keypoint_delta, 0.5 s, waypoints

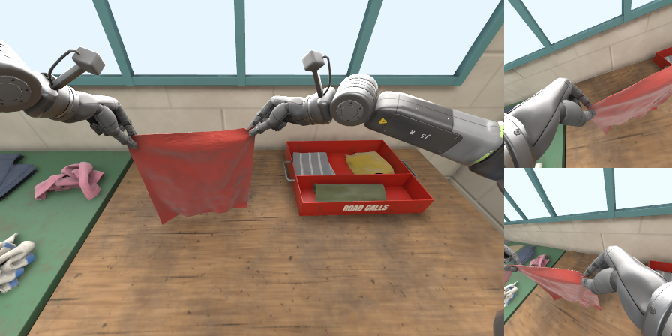R 5 270 430, -77 62 -14, -18 0 98, 0, tips 14 39 125, 16 54 126, 7 44 66, -10 42 59, -22 41 53. L -264 271 380, 29 96 5, 18 0 -98, 0, tips 16 -39 124, 16 -55 125, 6 -44 71, -10 -41 63, -21 -39 57. Base. Head -10 40. Camera 1386, 1 68 74, 100 -1 0

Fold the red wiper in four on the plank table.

R494494507509512501509512501t501505499i501495498m500501501r500499502l501499502 L500501508t500497499i500502499m500500499r500500499l500499499
